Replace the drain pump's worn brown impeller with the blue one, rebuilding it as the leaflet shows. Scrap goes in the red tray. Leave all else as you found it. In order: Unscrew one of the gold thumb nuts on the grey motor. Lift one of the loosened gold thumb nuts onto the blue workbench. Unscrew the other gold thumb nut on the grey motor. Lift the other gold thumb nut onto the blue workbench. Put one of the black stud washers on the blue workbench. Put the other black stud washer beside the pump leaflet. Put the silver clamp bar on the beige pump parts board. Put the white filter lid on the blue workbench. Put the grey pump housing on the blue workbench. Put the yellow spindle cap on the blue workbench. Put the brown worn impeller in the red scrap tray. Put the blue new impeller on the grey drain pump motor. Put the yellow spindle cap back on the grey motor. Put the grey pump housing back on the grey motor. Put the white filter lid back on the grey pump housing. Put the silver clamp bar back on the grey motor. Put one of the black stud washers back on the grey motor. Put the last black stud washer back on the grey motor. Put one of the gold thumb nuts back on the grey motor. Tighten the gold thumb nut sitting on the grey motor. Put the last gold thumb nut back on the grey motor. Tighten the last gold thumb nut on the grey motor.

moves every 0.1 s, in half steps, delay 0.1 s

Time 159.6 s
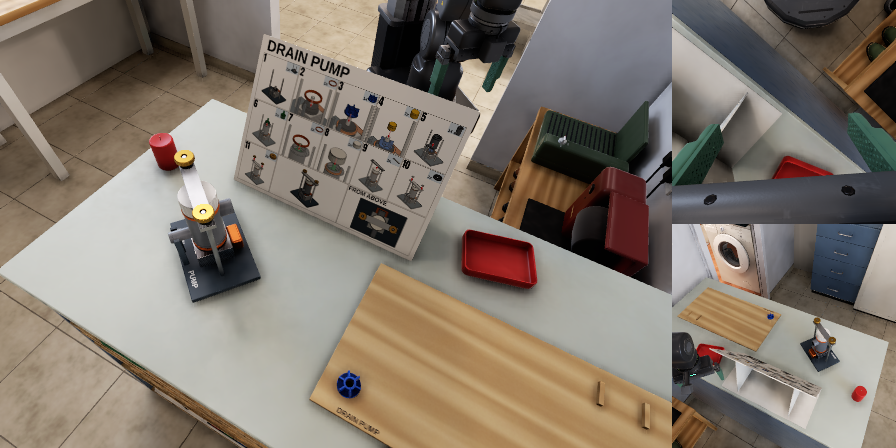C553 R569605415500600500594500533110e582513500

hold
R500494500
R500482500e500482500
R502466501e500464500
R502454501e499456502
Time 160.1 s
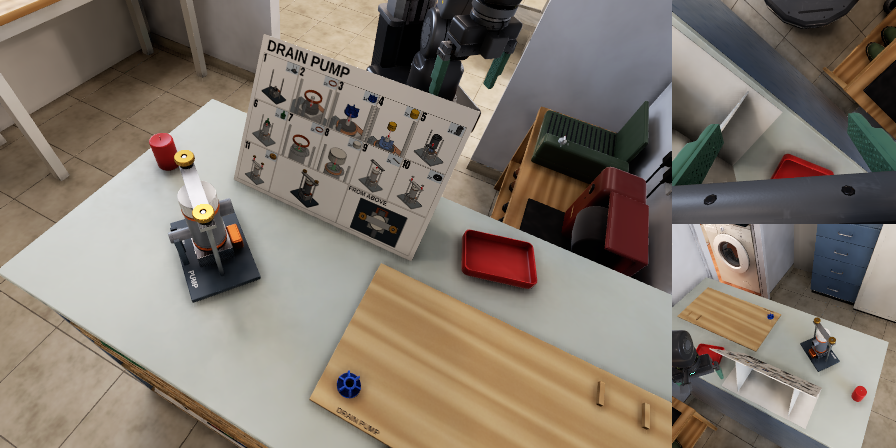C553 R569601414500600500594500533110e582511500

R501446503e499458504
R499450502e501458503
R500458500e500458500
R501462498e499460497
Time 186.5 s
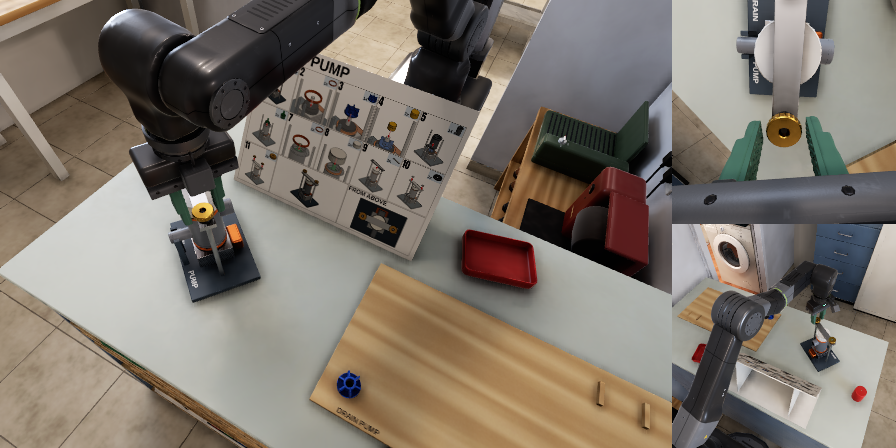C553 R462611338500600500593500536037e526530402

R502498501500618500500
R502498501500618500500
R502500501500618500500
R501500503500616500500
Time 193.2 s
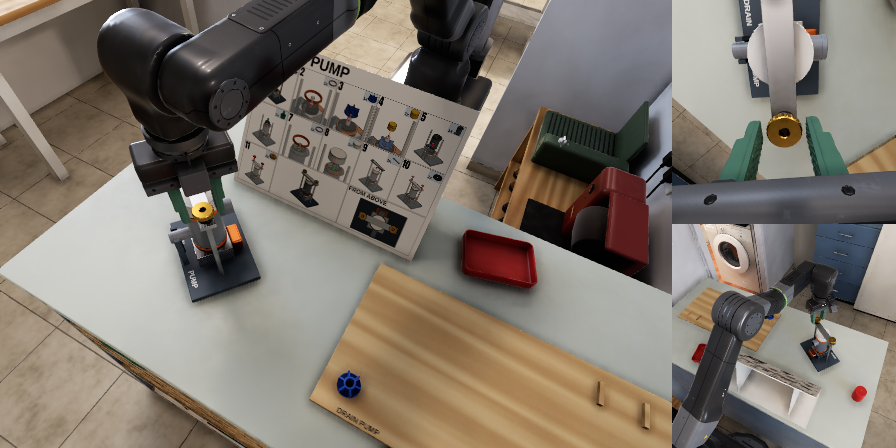C553 R462611338500600500593500536038e526530402

R502498501500618500500
R502498501500618500500
R503498502500618500500
R503498502500618500500
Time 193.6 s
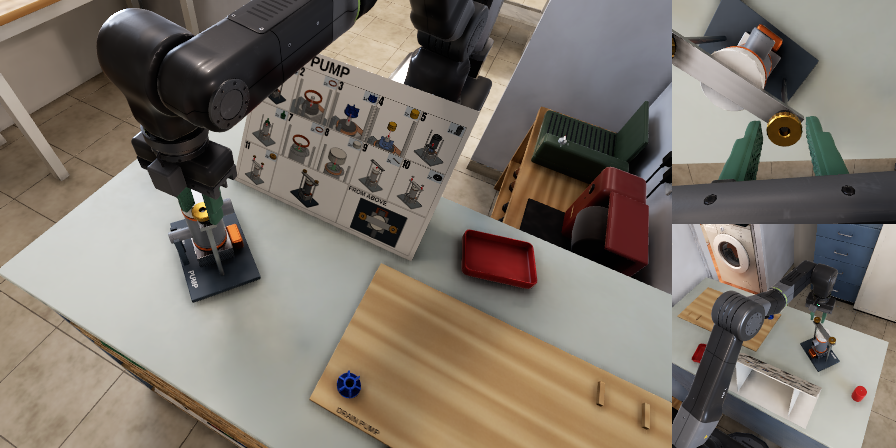C553 R462611338500600500586500450038e526530402

R502498501500618500500
R502498501500618500500
R501498503500618500500
R501498503500618500500
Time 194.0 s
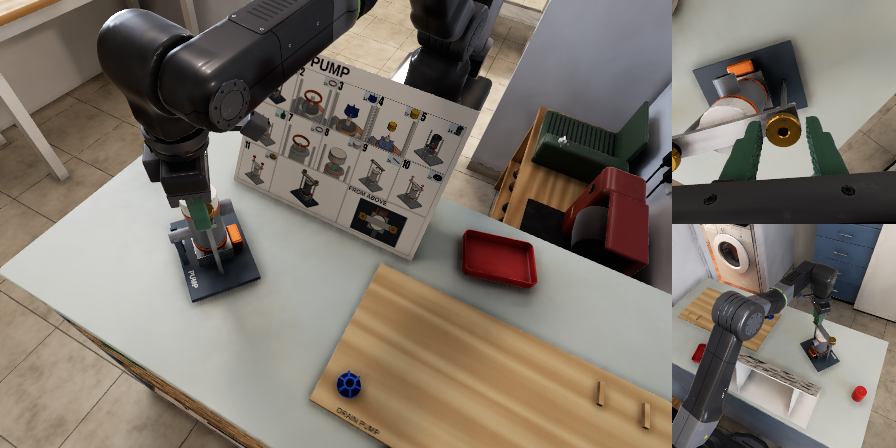C553 R462611338500600500503500400038e526530402

R502498501500618500500
R503500502500618500500
R503498502500618500500
R502498501500618500500
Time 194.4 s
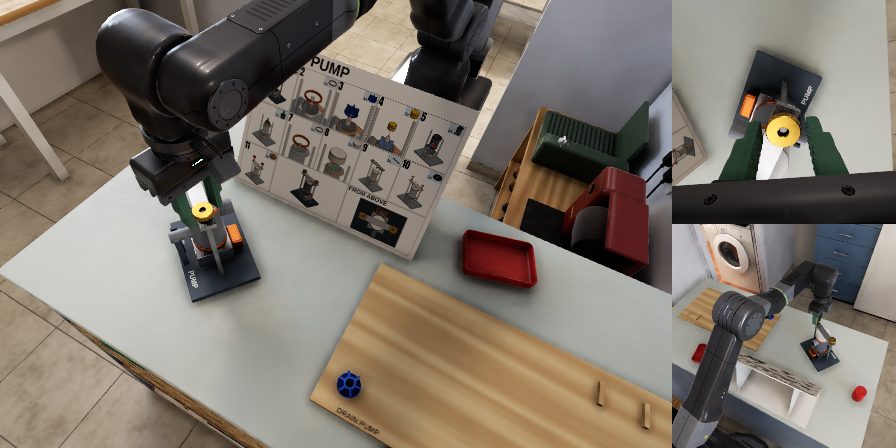C553 R462611338501600500424501435038e526530402

R502498501500616500500
R502498501502616501500
R502498501502610501484
R502498501499568502500
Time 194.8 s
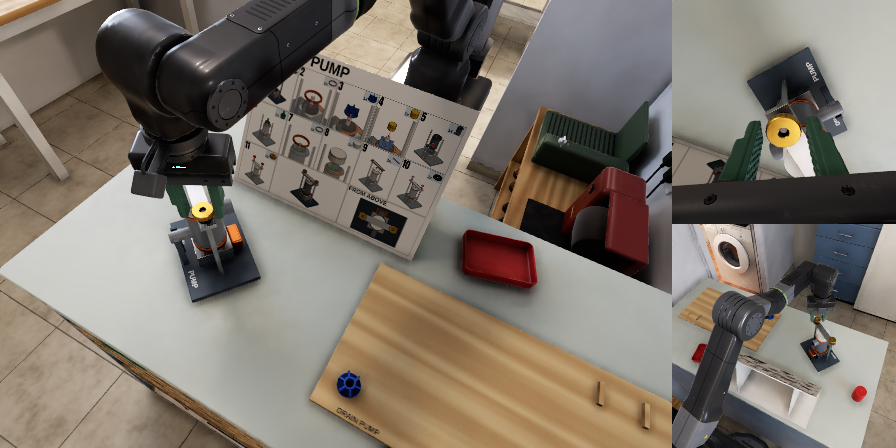C553 R462611338501600500400501507038e526530402

R502498501499524502500
hold
hold
hold
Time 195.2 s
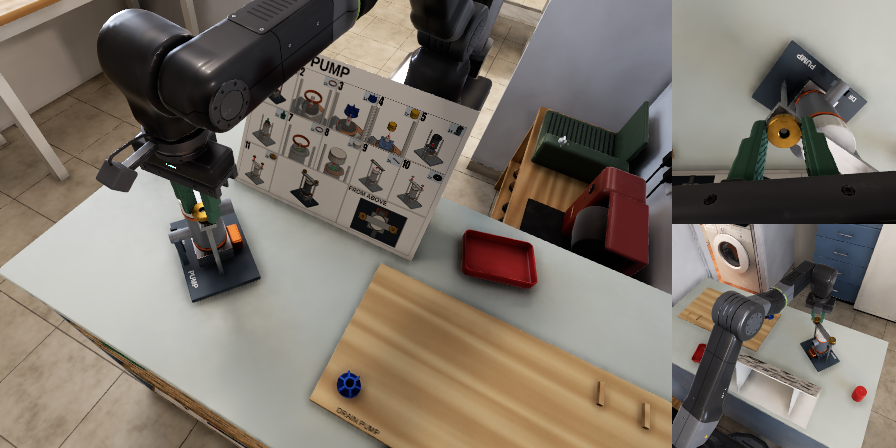C553 R462611338500600500407500537028e526530402

R502498504500500500491
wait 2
R503498502500450500500
R502498501500400500500
R501498503500384500500
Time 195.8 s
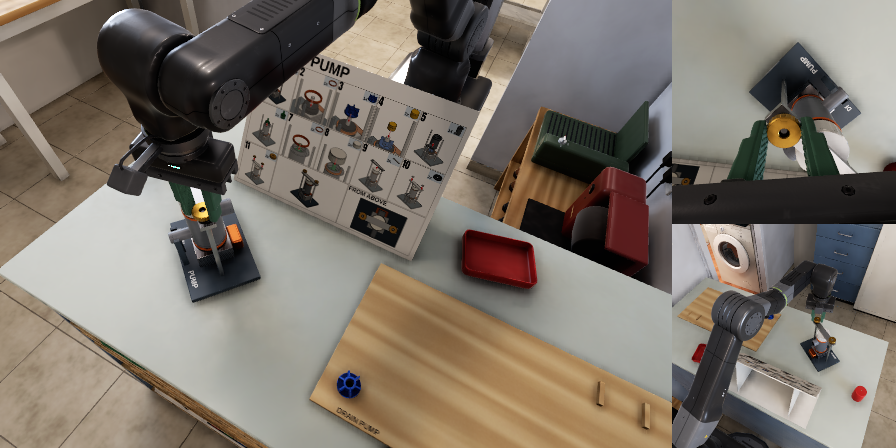C553 R462611338500600500401500512028e526530402

R501498503500384500500
R501498503500384500500
R501498503500384500500
R501498503500382500500
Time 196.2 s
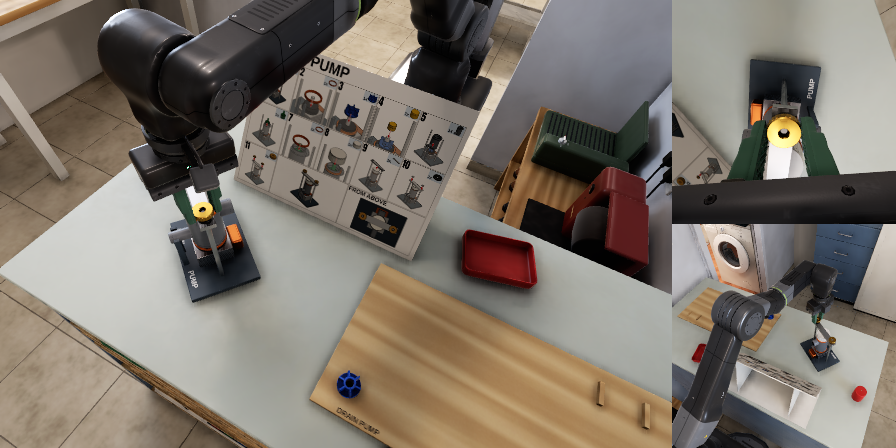C553 R463611338500600500435500424028e526530402

R501498503500382500500
R501498503500384500500
R501498503500384500500
R501498503500382500500
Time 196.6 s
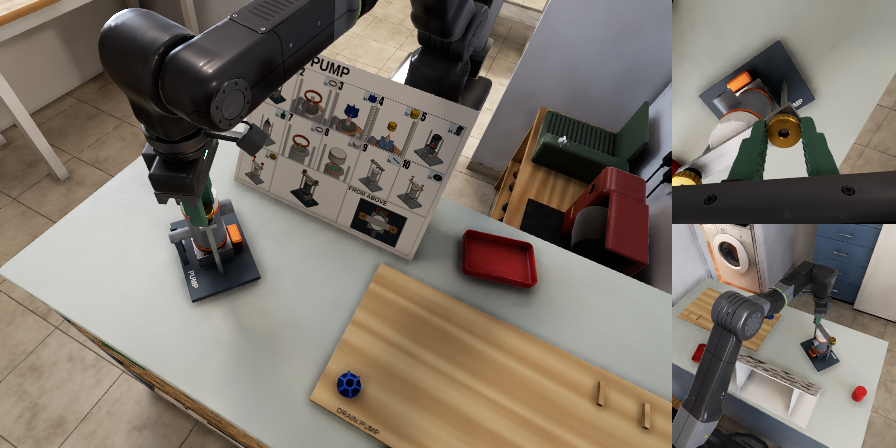C553 R463611338500600500508500400028e526530402

R500498500500382500500
R500498500500384500500
R500498500500384500500
R500498500500382500500
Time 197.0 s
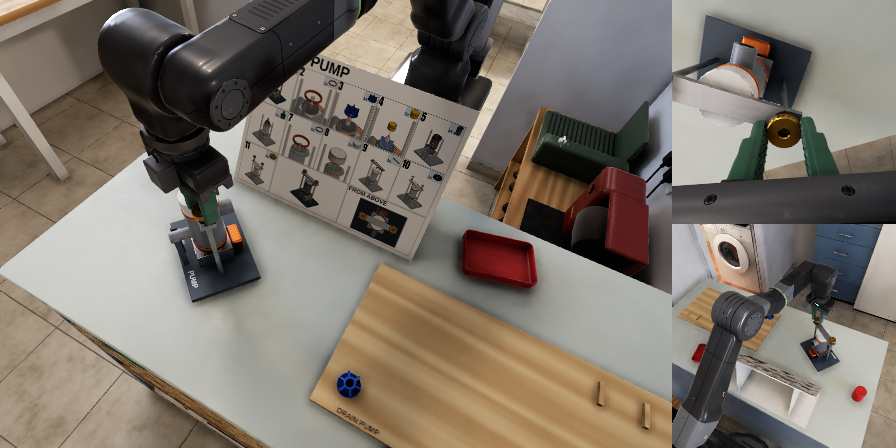C553 R463611338500600500582500443028e526530402

R500498500500382500500
R502498501498384499500
R502498501498384499500
R502498501500382500500
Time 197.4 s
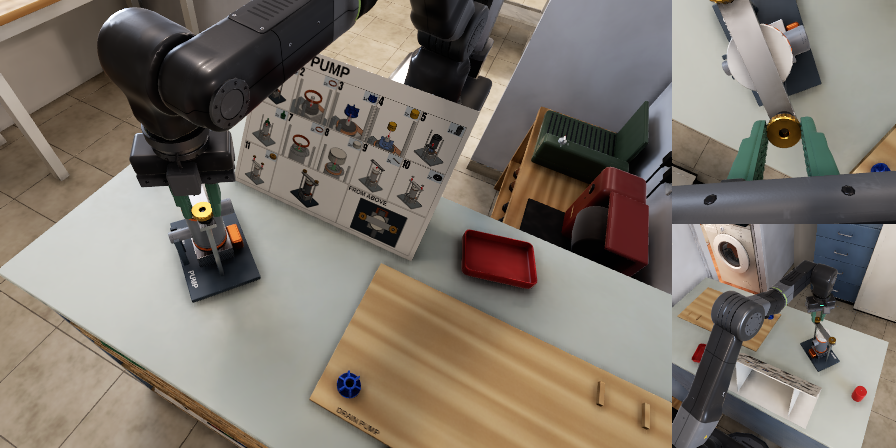C553 R462611338500600500592500538028e526530402

R502498501500382500500
R502498501500382500500
R502498501500384500500
R502498501500384500500
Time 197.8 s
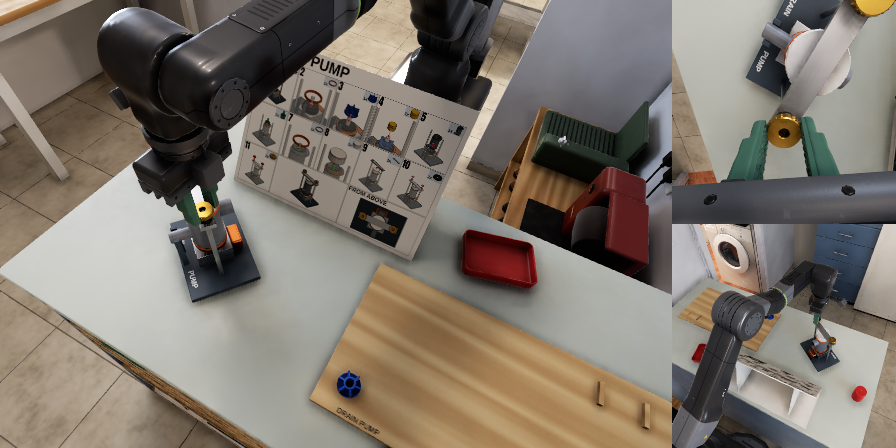C553 R462611338500600500528500596028e526530402

R502498501498382499500
R503498502498382499500
R503496502500392500500
R502492501500434500500
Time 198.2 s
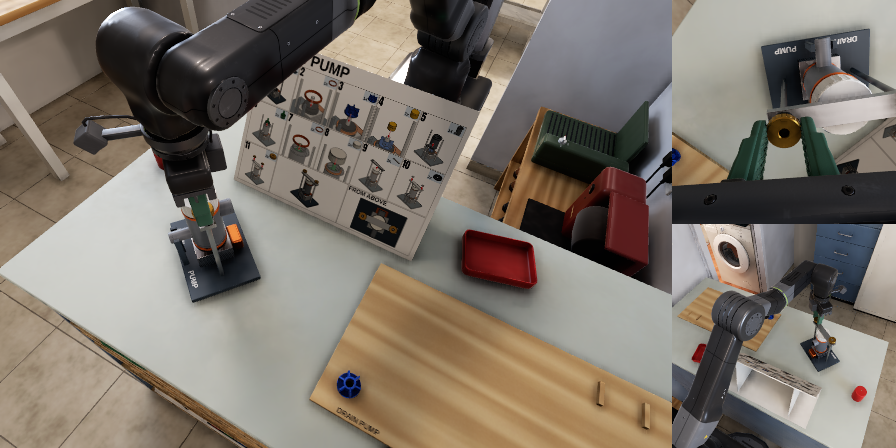C553 R462611338500600500453500588028e526530402

R502488501500476500500
R502490501
hold
hold
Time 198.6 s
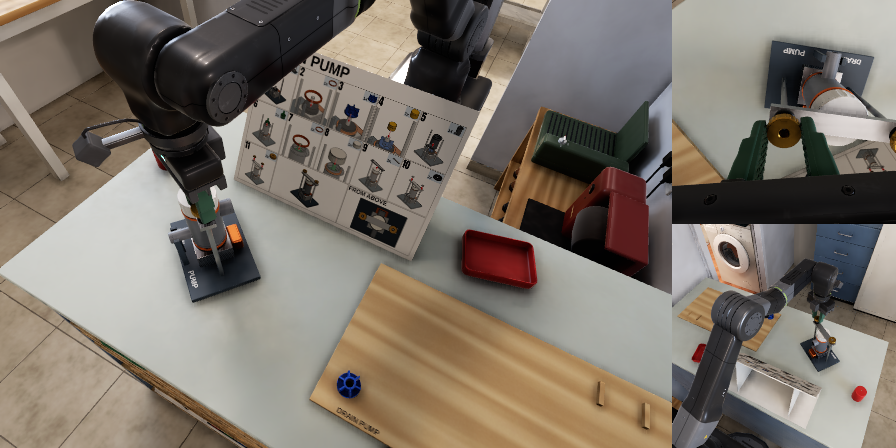C553 R462609338500600500436500577028e526530402

hold
R502478504
R506460502500504500500
R521468495500522500500
R538492487500540500500
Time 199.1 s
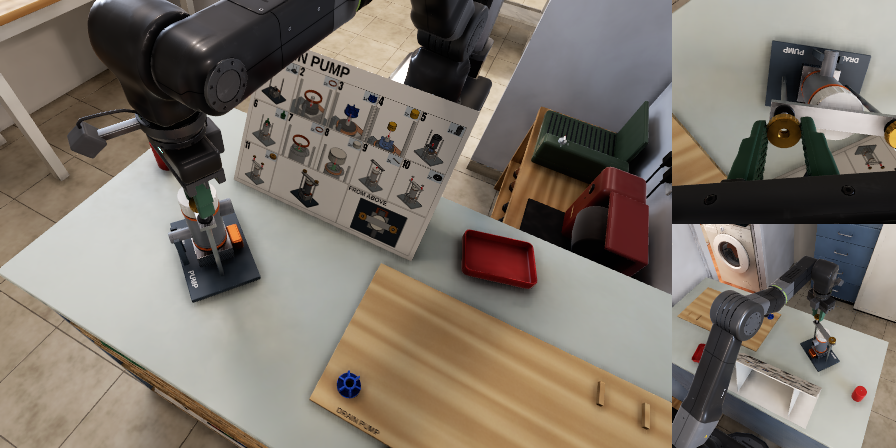C553 R463605338500600500438500578028e527529403

R550524484500556500500
R556550483500566500500
R553566483500568500500
R550570484500568500500
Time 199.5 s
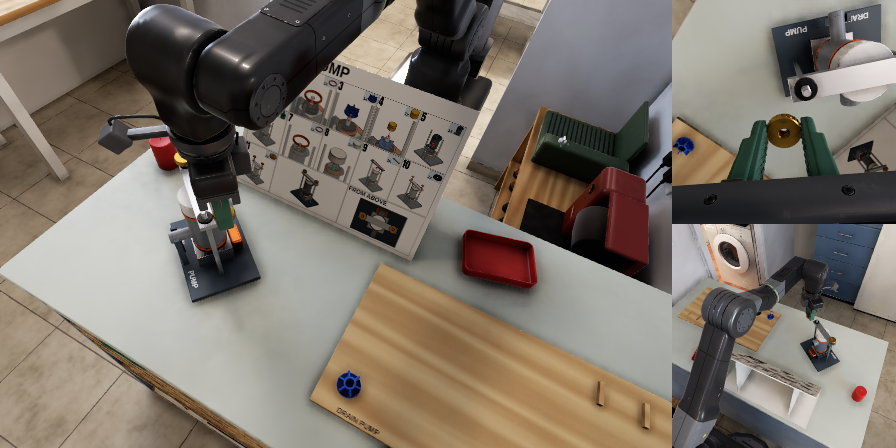C553 R472610335501600500473500596028e532527402

R543574486500570500500
R540576488500570500500
R534578489500570500500
R530578492499570502500
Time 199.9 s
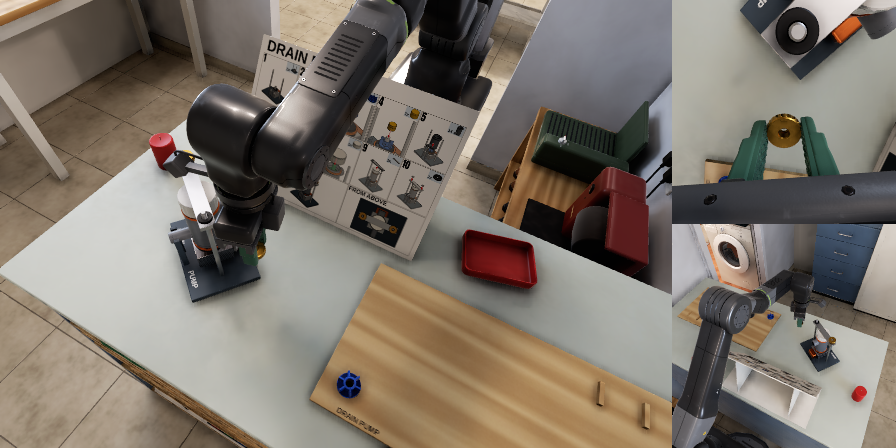C553 R482627331501600500525500597028e535530397

R523582494499570502500
R518580495500566500500
R512572496500558500500
R507560500500546500500
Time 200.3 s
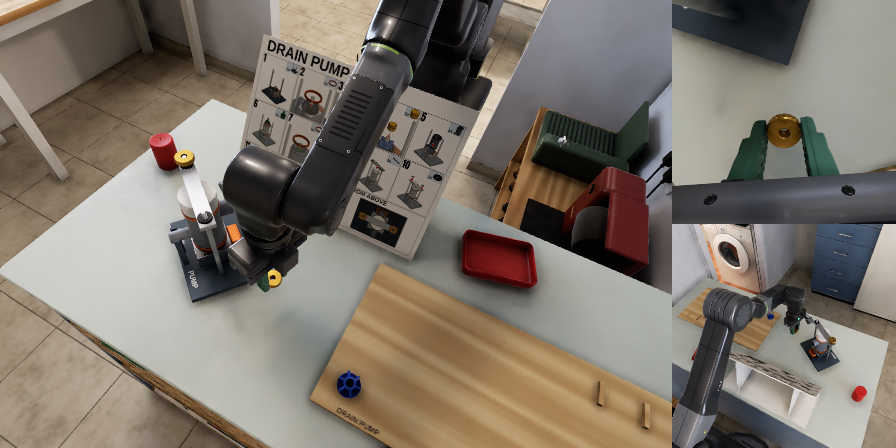C553 R487647329500600500574500567028e535538390

R503546502500526500500
R501538503
R499524502
R501512503500500500515
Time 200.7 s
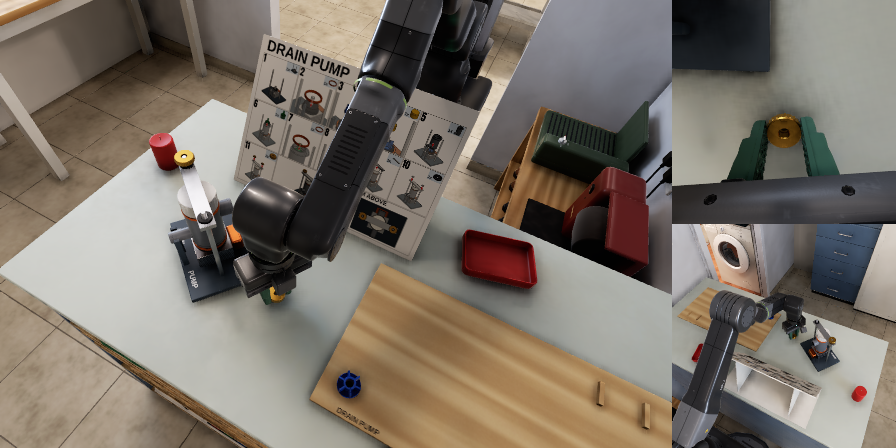C553 R488656329500600500584500554028e534542388

R502502501497502501514
hold
R502500501500500500500
hold
